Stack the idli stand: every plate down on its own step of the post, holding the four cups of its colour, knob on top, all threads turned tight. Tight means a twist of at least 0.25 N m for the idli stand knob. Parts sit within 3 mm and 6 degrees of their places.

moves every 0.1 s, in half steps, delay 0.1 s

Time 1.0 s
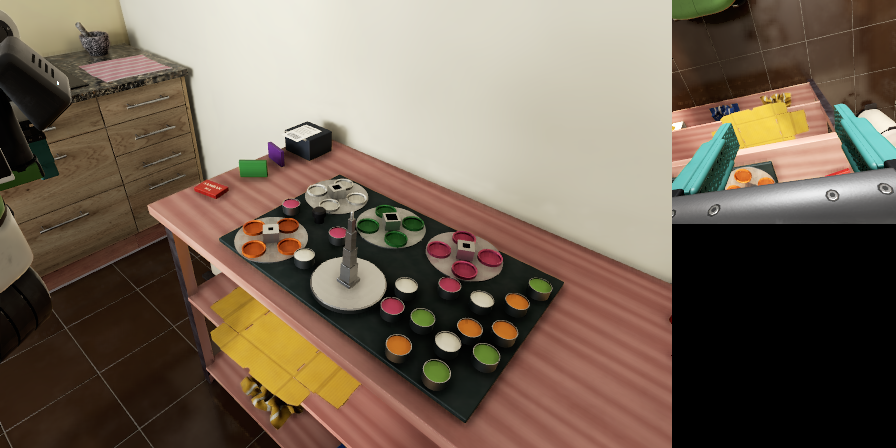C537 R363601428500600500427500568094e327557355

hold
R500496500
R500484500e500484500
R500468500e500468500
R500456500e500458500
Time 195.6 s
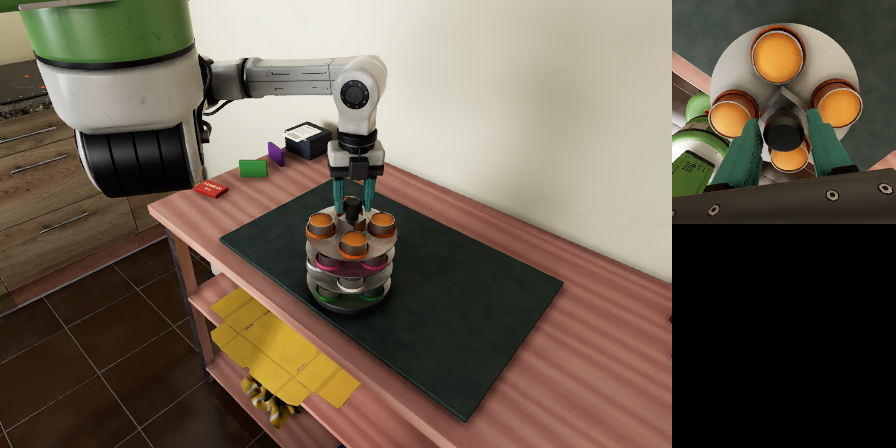C537 R509617425500600500597500524044e432568451

R498500499500388500500e497492501
R500498500500386500500e498476503
R500498500500386500500
R500500500500388500500e503504499
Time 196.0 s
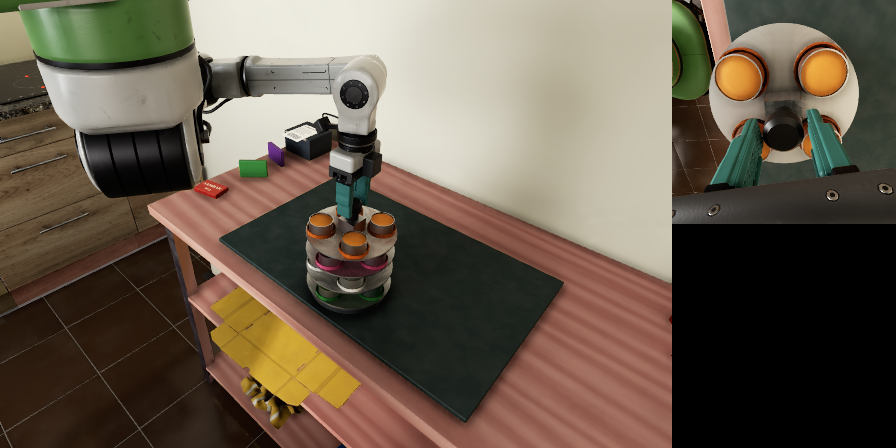C537 R509617425500600500547500588044e432567451

R500500500500388500500
R500500500500388500500
R501500498500388500500e503506499
R501498498500388500500e501478503
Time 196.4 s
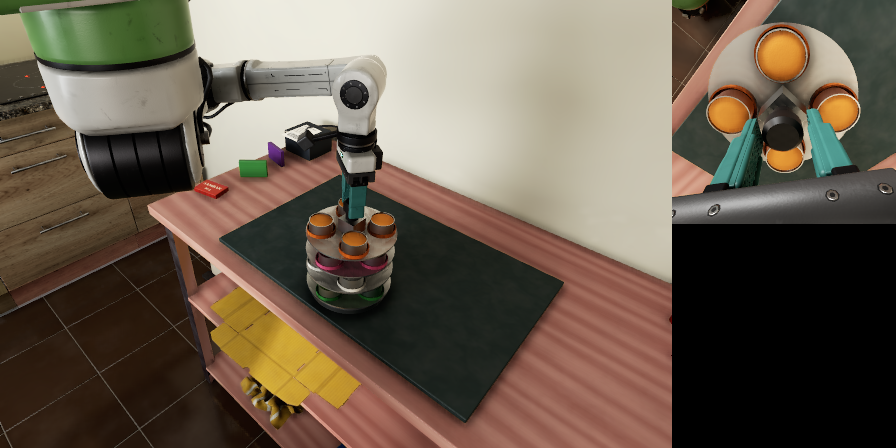C537 R509617425500600500467500594044e432569451

R498498499500388500500e496480502
R498500499500386500500
R500500500500386500500e503508499
R500500500500388500500
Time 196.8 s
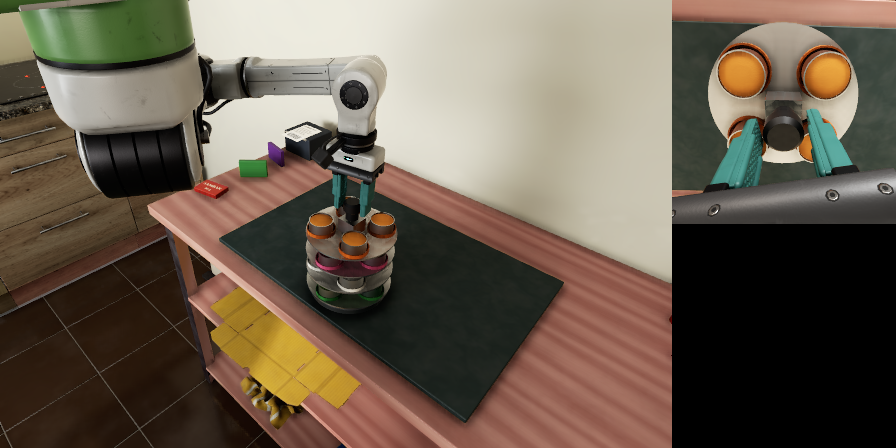C537 R509617425500600500413500548044e432567451

R500500500500388500500
R500500500500388500500e499486502
R500498500500388500500e498472503
R498498499500388500500
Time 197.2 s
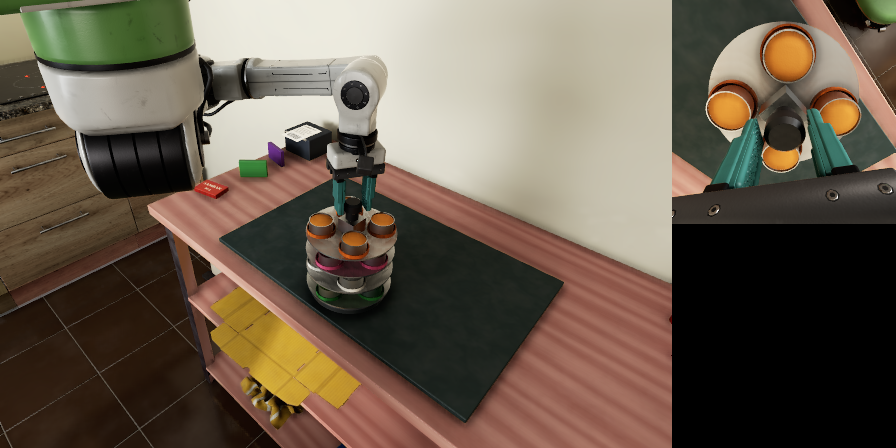C537 R509617425500600500409500459044e432568451

R500500500500394500485
R500500500500428500500e498508499
R501500498500468500500
hold
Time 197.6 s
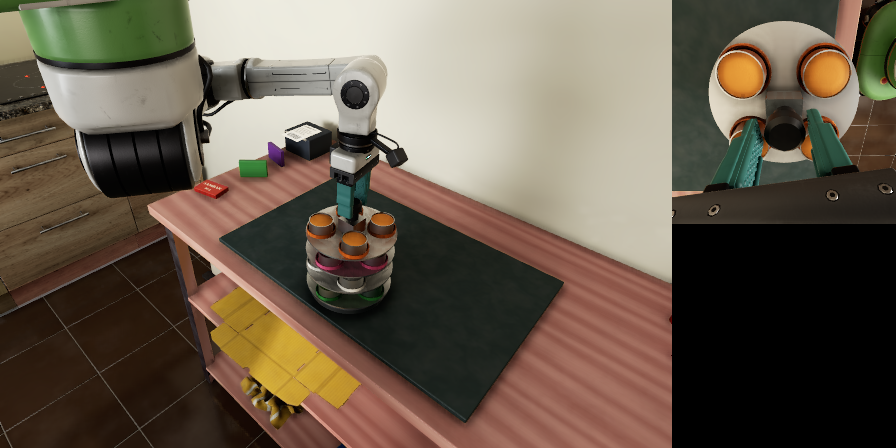C537 R509617425500600500451500413044e432568451

hold
hold
hold
hold
R500498500500500500493
R500498500501500498504
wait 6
R499496502
hold
hold
R500496500500546500500
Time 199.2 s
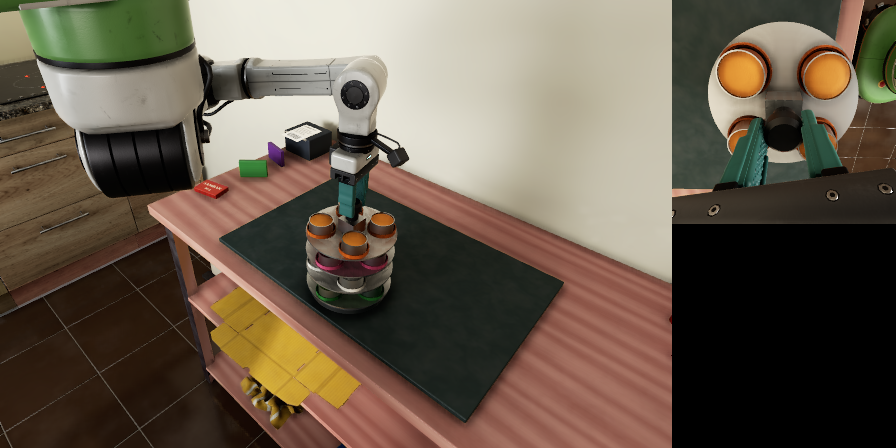C537 R509617425500600500452500412035e432568451

R500496500500592500500
R500496500500612500500e498482503
R499496502500612500500
R499496502500612500500
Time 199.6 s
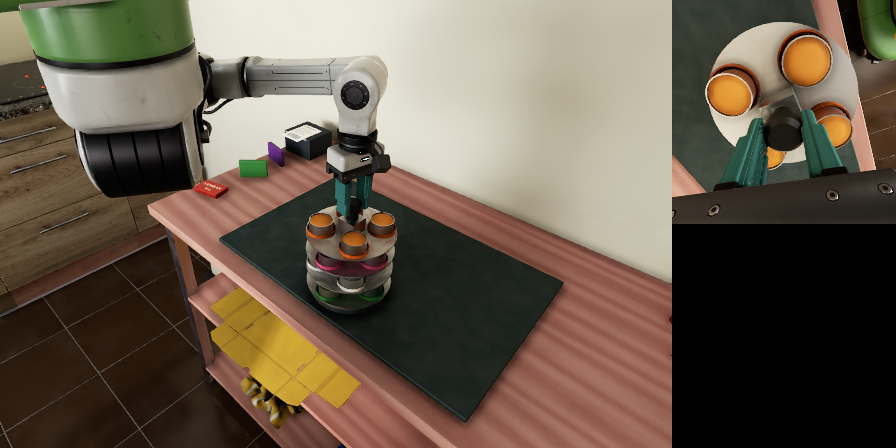C537 R509617425500600500414500449035e432566452

R499496502500614500500
R500496500500614500500
R500496500500612500500
R500496500500612500500e498508499
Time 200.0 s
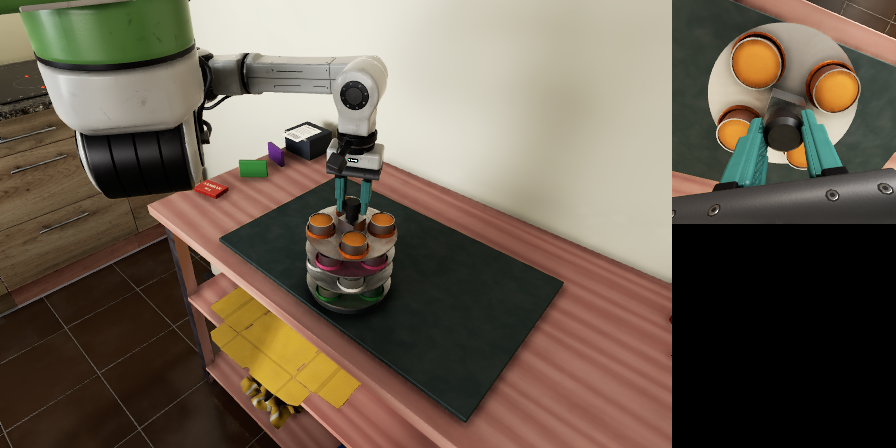C537 R509617425500600500405500530035e432565452

R499496502500614500500
R500496500500614500500
R500496500499614502500
R500496500499614502500
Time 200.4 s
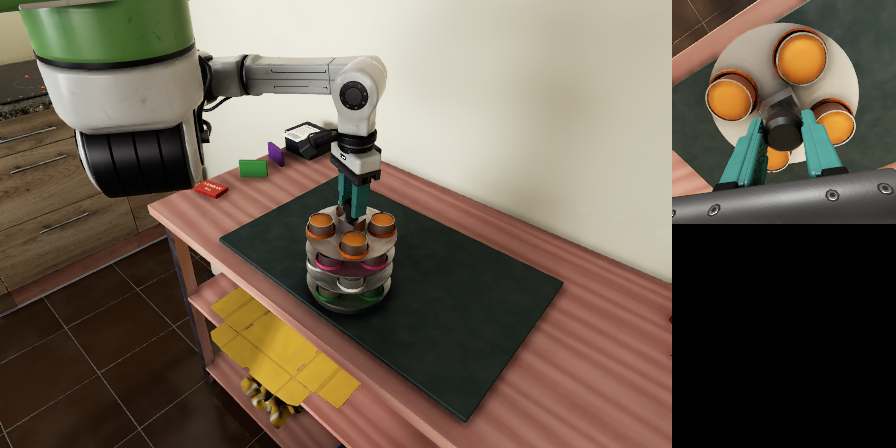C537 R509617425500600501458500591035e432566452

R500496500499612502500
R500496500499612502500
R500496500499614502500e504504500
R500496500499614502500
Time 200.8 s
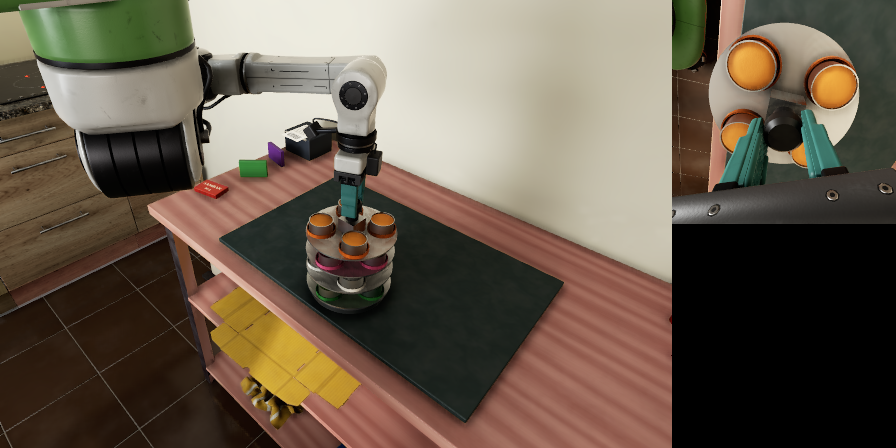C537 R509617425500600500539500592035e431565452

R500496500499614502500
R500496500499614502500
R500496500499612502500e502500501
R500496500500612500500
